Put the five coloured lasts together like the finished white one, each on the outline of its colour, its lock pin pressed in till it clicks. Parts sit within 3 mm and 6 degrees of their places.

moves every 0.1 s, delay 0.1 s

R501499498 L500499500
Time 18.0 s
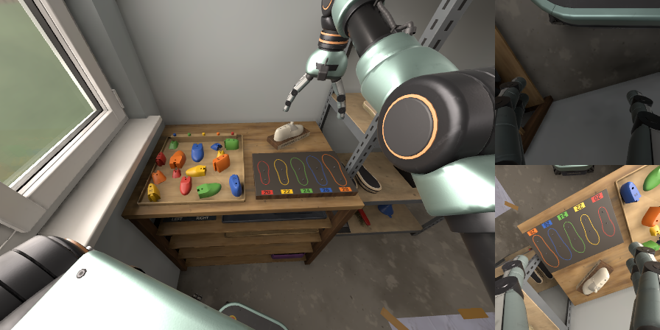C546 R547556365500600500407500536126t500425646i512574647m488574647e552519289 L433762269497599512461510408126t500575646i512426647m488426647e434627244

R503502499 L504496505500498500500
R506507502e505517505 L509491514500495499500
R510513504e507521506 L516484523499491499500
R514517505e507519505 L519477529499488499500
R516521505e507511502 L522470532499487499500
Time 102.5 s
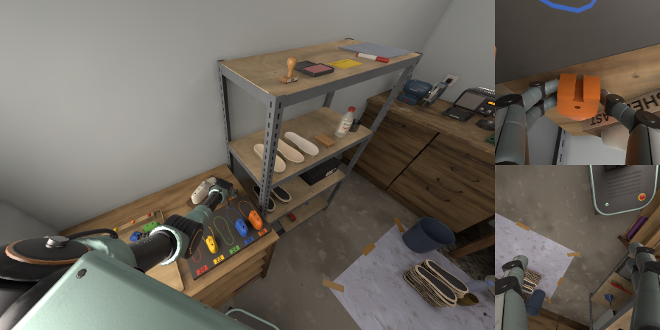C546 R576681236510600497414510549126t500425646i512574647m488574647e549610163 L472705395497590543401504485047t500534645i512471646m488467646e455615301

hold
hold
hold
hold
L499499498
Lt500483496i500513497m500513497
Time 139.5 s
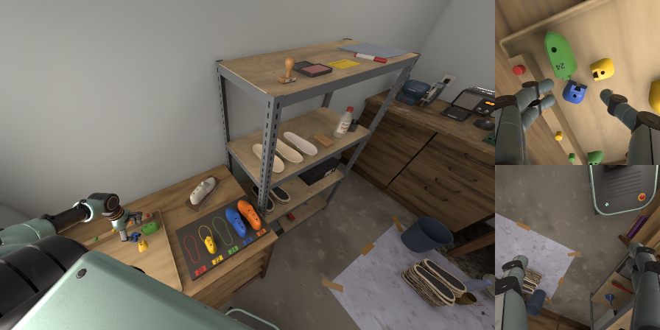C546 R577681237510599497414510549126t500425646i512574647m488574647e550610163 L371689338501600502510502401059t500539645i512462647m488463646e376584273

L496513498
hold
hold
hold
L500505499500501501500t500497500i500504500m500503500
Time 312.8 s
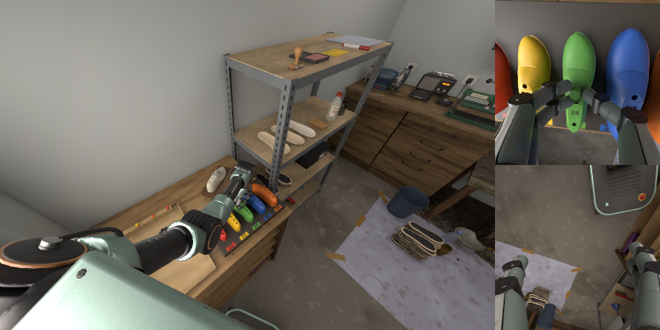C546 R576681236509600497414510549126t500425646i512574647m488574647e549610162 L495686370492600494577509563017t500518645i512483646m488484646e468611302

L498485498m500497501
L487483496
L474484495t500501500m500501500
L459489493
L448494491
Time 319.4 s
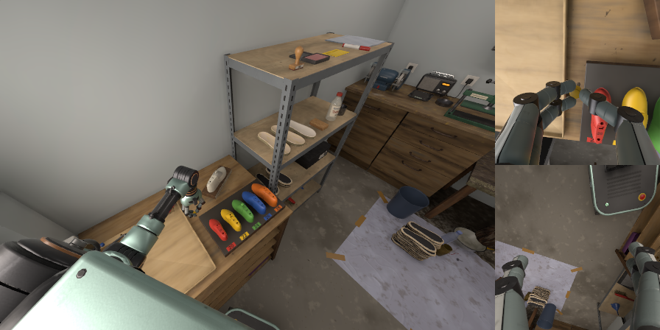C546 R577681236510599497414510549126t500425646i512574647m488574647e549610163 L444677355493600495577508563003t500511644i512490646m488491646e418620283

L565497504
L559498504
L551500503
L540503502
L528505501
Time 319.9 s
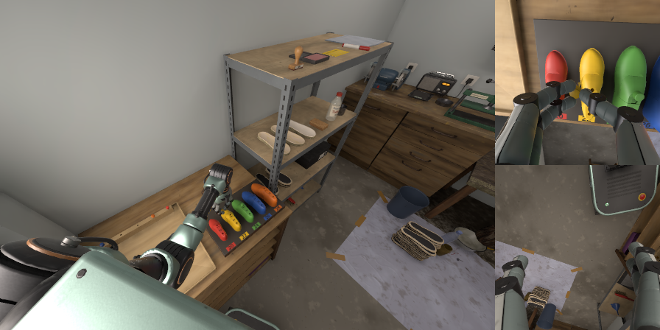C546 R576681236510600497414510549126t500425646i512574647m488574647e549610163 L474677357493600494578509563003t500511644i512490646m488491646e449623286

L515503500
hold
hold
hold
L499500500
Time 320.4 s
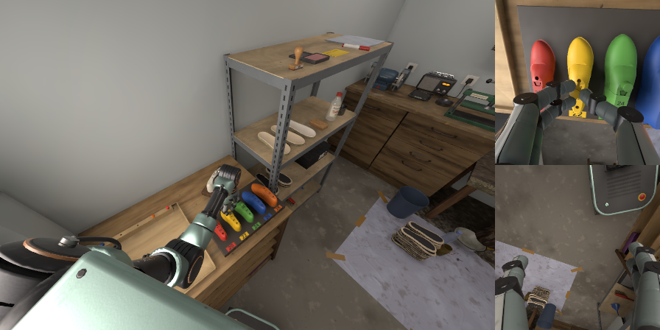C546 R576681236510600497414510549126t500425646i512574647m488574647e549610163 L480678357493600495577509563003t500511644i512490646m488491646e456623286

L499502500
L500503500
L500504499
L500504499
L499505499
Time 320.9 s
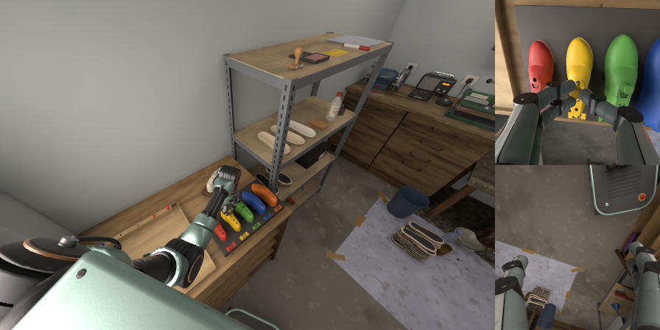C546 R576681236509600497414510549126t500425646i512574647m488574647e549610163 L480680358493600495577509563003t500511644i512490646m488491646e456623287

L499505499
L499505499
L499505499
L499505499
L500504499
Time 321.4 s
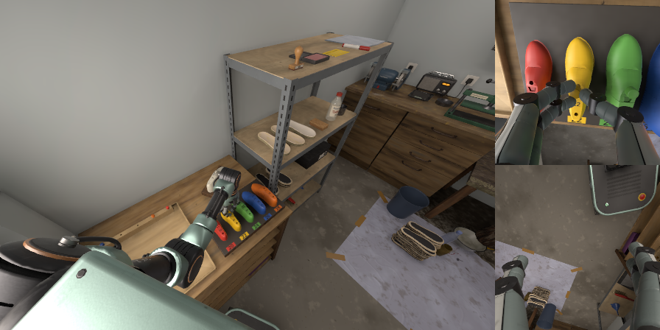C546 R576681236510600497414510549126t500425646i512574647m488574647e549610163 L480684358493600494577509563003t500511644i512490646m488491646e456623287

L500502499
hold
hold
L499503499t500490496i500509497m500507498
L499505499t500489495i500510496m500508497
L499507499m500509496
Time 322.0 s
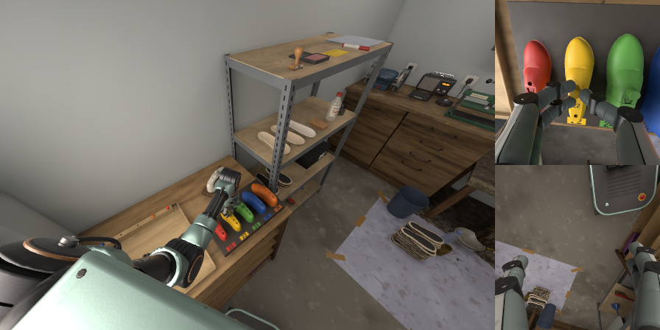C546 R576681237509600497414510549126t500425646i512574647m488574647e549610163 L480684358493600495577509563003t500510644i512490646m488491646e456623287

L499508499t500489495
L499510499i500509497
L499511499m500508497
L499512499
L499510499
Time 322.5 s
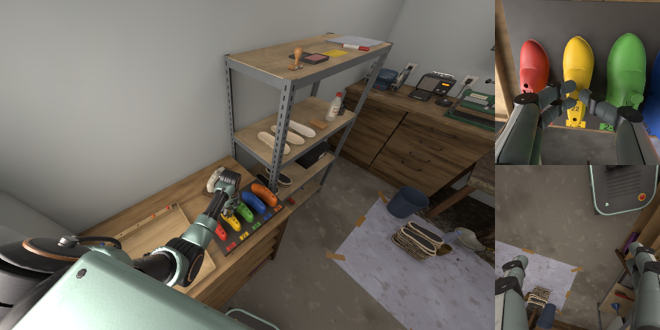C546 R576681237509600497414510549126t500425646i512574647m488574647e549610163 L480687359493600495577508563002t500510644i512490646m488492645e456622288

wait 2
L499508499
hold
Lt500490496
L499506498t500495498i500505498m500504499
L499504498t500503501i500497500m500496501
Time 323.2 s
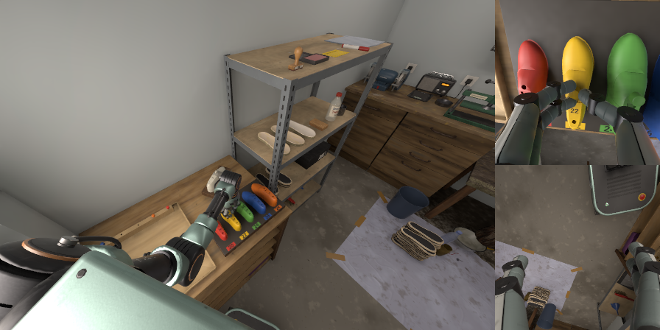C546 R576681237509600498414509549126t500425646i512574647m488574647e549610164 L480687359493600495577508563002t500510643i512490646m488492645e456622288

L499503499t500509502i500492501m500490502
L499501499t500510502i500491501m500490502
Lt500508501i500492501m500489502
L498499498t500503501i500496501m500489503
L498498498t500501500i500499500m500490502
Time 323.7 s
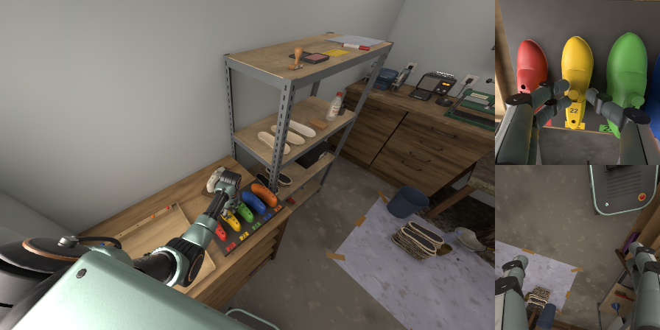C546 R576681236509600497414510549126t500425646i512574647m488574647e549610163 L480687358493600495577509563020t500520645i512481647m488484645e456622287

L499495499i500501500m500496501
L500490499m500502500
L498485499
L487482497m500503500
L472484496500501501500
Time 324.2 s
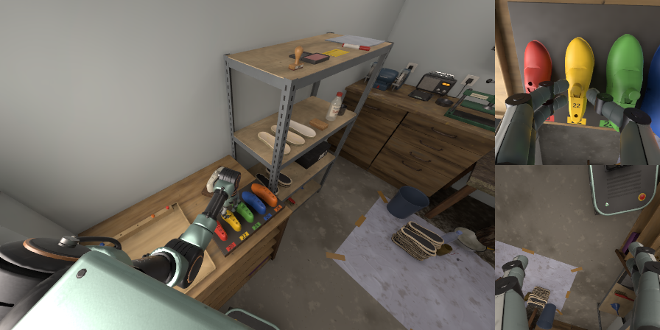C546 R576681236509600497414510549126t500425646i512574647m488574647e549610163 L478682358493600495578508563022t500520645i512481647m488480647e454623286

L456488494500508500500
L445493493500515500500
L437497491500520500500
L436500491500521499500
L433501491500522499500
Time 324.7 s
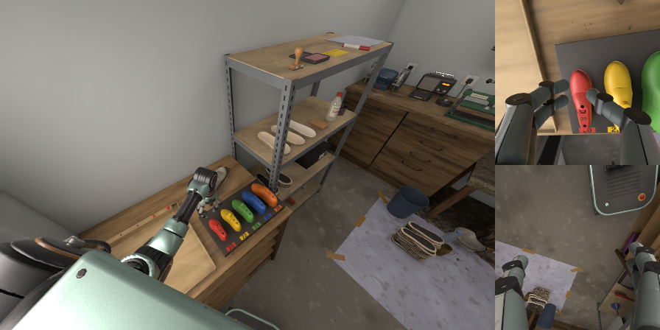C546 R577681236509600497414510549126t500425646i512574647m488574647e549610163 L450679355492600497591508540022t500520645i512481647m488481647e428623281

L434501490500522500500
L436502489500522500500
L435502488500522499500
L436501487500521499500
L437501485500521500500
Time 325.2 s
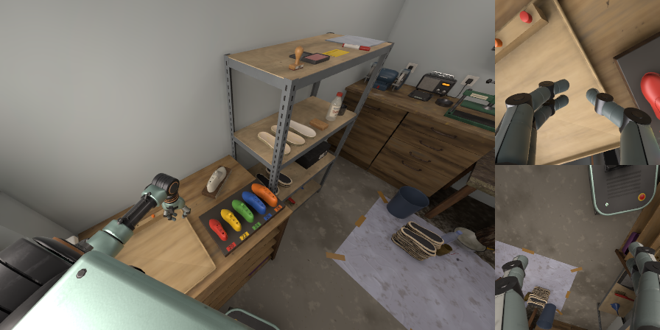C546 R577681236510600497414510549126t500425646i512574647m488574647e550610163 L415680349493600500600507501022t500520645i512481647m488481647e394607276

L436502483500521500500
L436501482500522499500
L438501481500522499500
L439501480500521500500
L438501478499521500500
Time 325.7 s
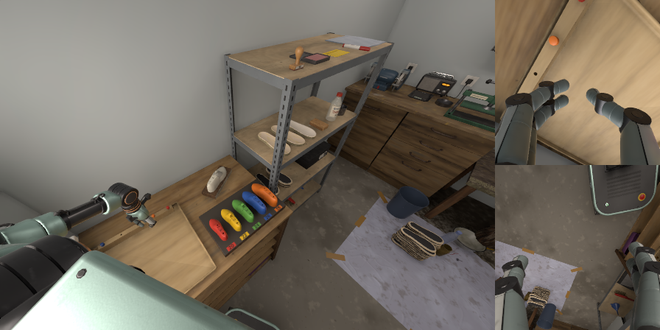C546 R577681237510600497414510549126t500425646i512574647m488574647e550610163 L382682340494600503592507462022t500520645i512481647m488481647e373577275

L438501477499522499500
L442502478500521499500
L442502478500521500500
L446502479500520500500
L454504481500517500500
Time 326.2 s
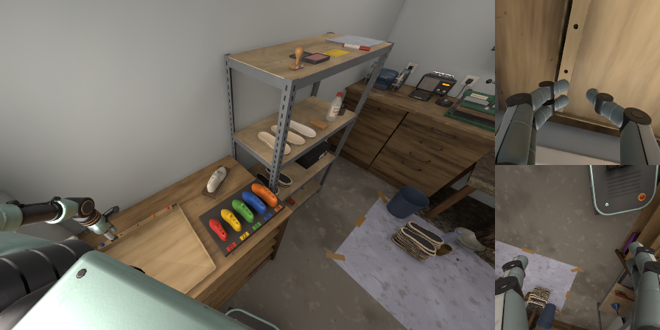C546 R577681236510600497414510549126t500425646i512574647m488574647e550610163 L350683329496600504571506430022t500520645i512481647m488481647e370564278

L464506485500512500500
L475507489500507500500
L487505494500504501500
L496502497
hold
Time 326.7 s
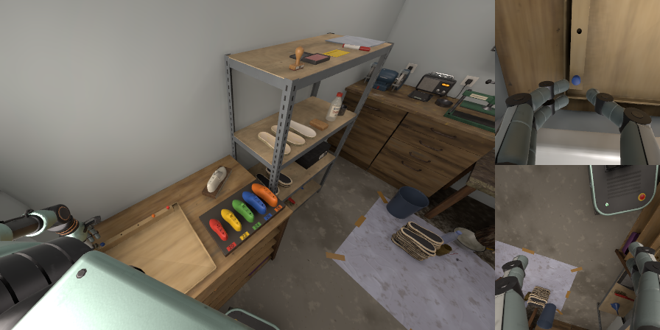C546 R577681237510599497414510549126t500425646i512574647m488574647e550610163 L338686325497600505562506422022t500520645i512481647m488481647e372574273

hold
hold
hold
hold
L503498500
hold
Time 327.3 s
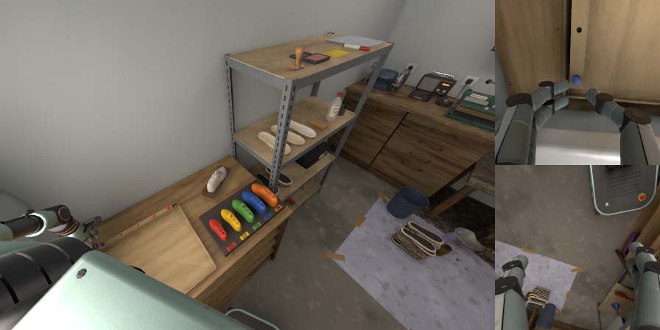C546 R577681237510599497414510549126t500425646i512574647m488574647e550610163 L338686325496600505562506422022t500520645i512481647m488481647e371573273

hold
hold
L500505500t500499500i500501500m500502500
L501512501t500496499i500503499m500504499
L502517501t500497500i500503500
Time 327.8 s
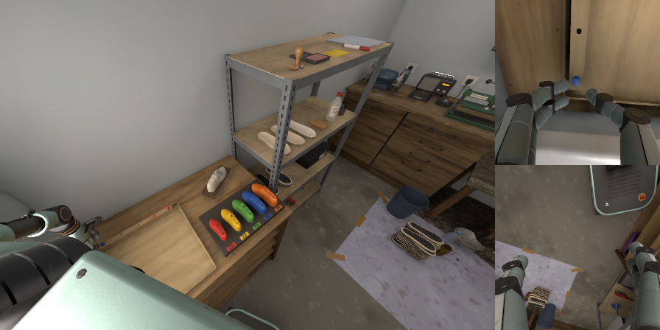C546 R577681237510600497414510549126t500425646i512574647m488574647e550610163 L338689325496600505562506422020t500519645i512482646m488482647e373578272

L501516501500500500500t500497499i500502499m500503499
L501513500t500494498i500505499m500505499
L501508500t500499500i500501500m500501500
L501504499t500496499i500503499m500503499
L501501499500500500500t500501501i500499501m500500501
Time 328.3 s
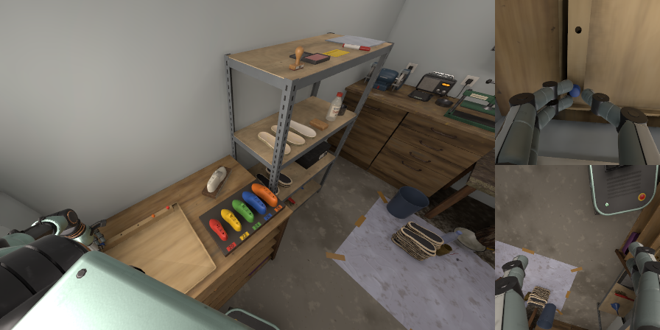C546 R577681236510600497414510549126t500425646i512574647m488574647e550610163 L339695326497600504562506422011t500514644i512486646m488487646e377586272

Lt500497499i500503499m500503499
Lt500502501i500499501m500498501
L501498500t500499502i500502501m500503501
Lt500498501i500503501m500503501
Lt500496500i500504500
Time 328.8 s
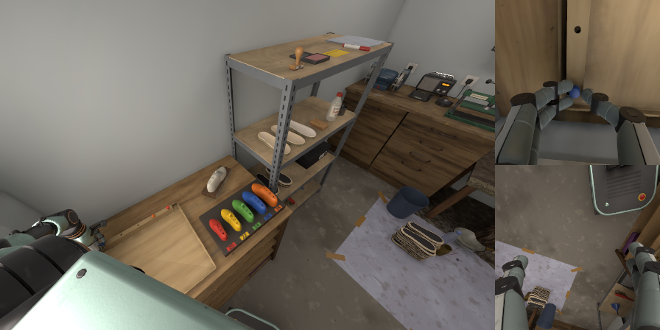C546 R577681237510599497414510549126t500425646i512574647m488574647e550610163 L339695326497600504562505422010t500514646i512487647m488488647e377587272

Lt500498499i500501499m500501499
Lt500496498i500503498m500503498
Lt500493496i500506497m500506497
hold
L500494500t500492497i500507498m500506498
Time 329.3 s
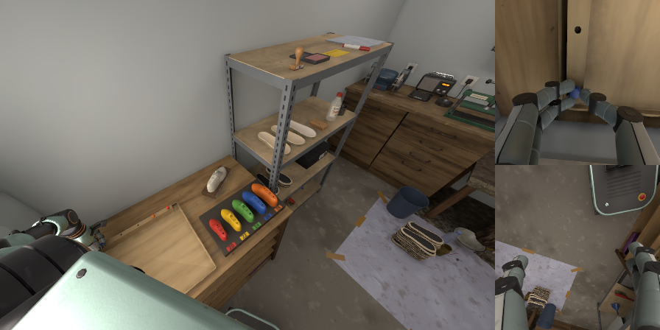C546 R577681237510599497414510549126t500425646i512574647m488574647e550610163 L339695326497600504562505422004t500511644i512489646m488490646e377587272

L500487500
L501478499
L503472500m500506498
L512470508500503500500
L523473516500506500500t500492496i500508497
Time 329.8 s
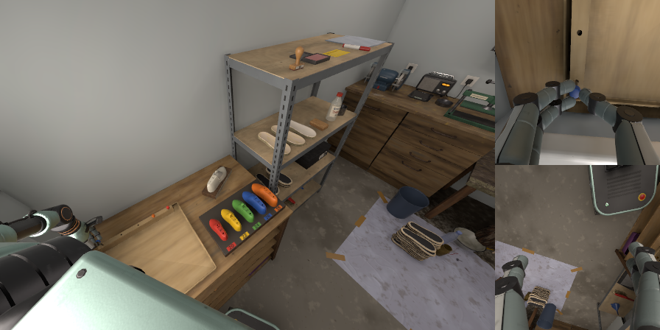C546 R577681237510599497414510549126t500425646i512574647m488574647e550610163 L339686326496600504562506421004t500510645i512489646m488491646e372576273

L538483522499510500500
L549492527499514499500t500491496m500507497
L555497526500516499500
L559498521500517499500
L560499516500517500500
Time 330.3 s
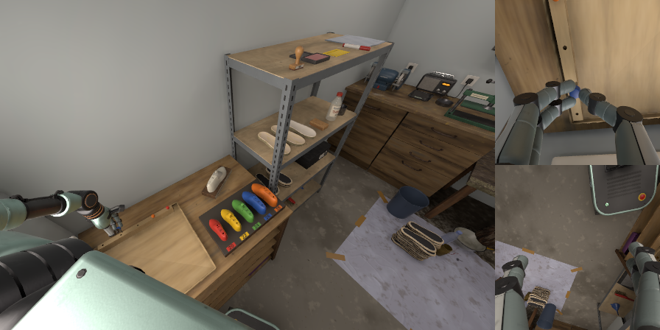C546 R577681236510599497414510549126t500425646i512574647m488574647e550610162 L362680338498600504542505410003t500510644i512489646m488491646e371564280

L562499515501517500500
L561499513501516500500
L563499512500516499500
L561499510500516500500
L562499509500516500500
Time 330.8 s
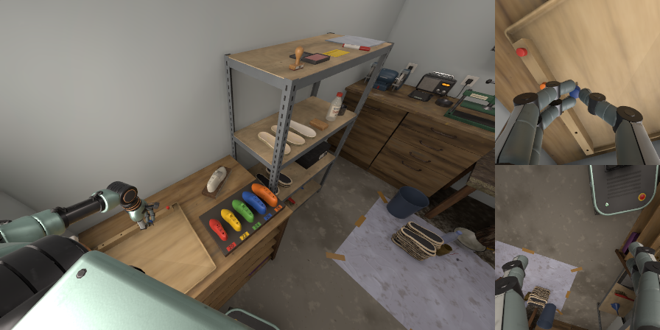C546 R577681237510599497414510549126t500425646i512574647m488574647e550610163 L394680345500600505513505401003t500510644i512489646m488491646e375581275

L561500509501516500500
L562501509500516500500
L557501508500515500500
L549502506500513500500
L538504505500509500500
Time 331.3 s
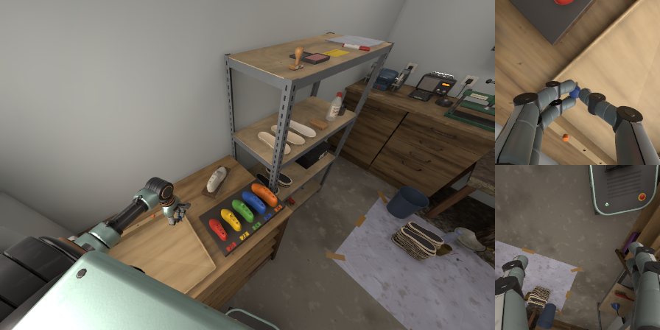C546 R577681236510600497414510549126t500425646i512574647m488574647e549610163 L427681350501600505483505402003t500510644i512489646m488491646e398611274

L528506504500505500500
L515505501
L506502499500501500500
hold
hold
